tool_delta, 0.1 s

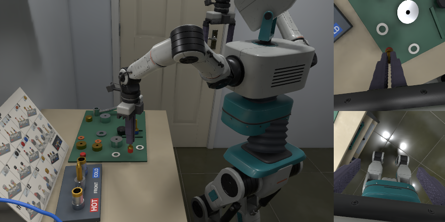R 243 324 1299, 0 100 0, 86 0 51, 128. L -104 596 934, 0 100 0, 30 0 95, 7. Base. Camera 685, 3 45 89, 100 -6 0

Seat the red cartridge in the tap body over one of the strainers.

R500500500 L507455478500500500493
